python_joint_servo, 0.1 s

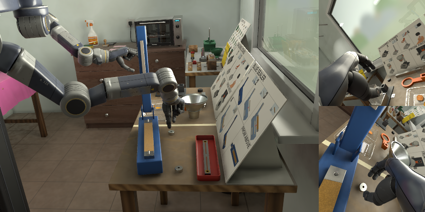R joints -24 49 18 42 20 -73 -67, 584 58 54, 0 0 -100, 27 96 0, 37, tips 15 21 125, 23 73 125, 6 73 125, -10 40 66, -21 39 60. L joints 96 84 -133 121 -46 -53 124, 459 378 220, 68 17 -71, -69 -17 -70, 47, tips 15 -16 124, 23 -77 126, 6 -78 126, -10 -40 66, -22 -39 59. Torso joints 635. Base. Camera 511 -1008 554, 3 93 -37, 100 -6 -7
right.servo_j([-0.424, 0.854, 0.307, 0.741, 0.355, -1.282, -1.166])
right.gripper.move(0.037)
right.move_thumb(0.015, 0.021, 0.125)
right.move_index(0.023, 0.073, 0.125)
right.move_middle(0.006, 0.073, 0.125)
right.move_ring(-0.010, 0.040, 0.066)
right.move_little(-0.021, 0.039, 0.060)
left.servo_j([1.670, 1.467, -2.322, 2.117, -0.807, -0.923, 2.165])
left.gripper.move(0.047)
left.move_thumb(0.015, -0.016, 0.124)
left.move_index(0.023, -0.077, 0.126)
left.move_middle(0.006, -0.078, 0.126)
left.move_ring(-0.010, -0.040, 0.066)
left.move_little(-0.022, -0.039, 0.059)
torso.move(0.635)
base.move(0.000, 0.000, 0.000)

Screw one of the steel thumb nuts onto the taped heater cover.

right.servo_j([-0.418, 0.854, 0.307, 0.717, 0.358, -1.264, -1.179])
right.move_thumb(0.015, 0.020, 0.124)
right.move_index(0.024, 0.073, 0.126)
left.gripper.move(0.046)
left.move_index(0.023, -0.078, 0.126)
left.move_middle(0.006, -0.077, 0.125)
left.move_little(-0.021, -0.039, 0.059)
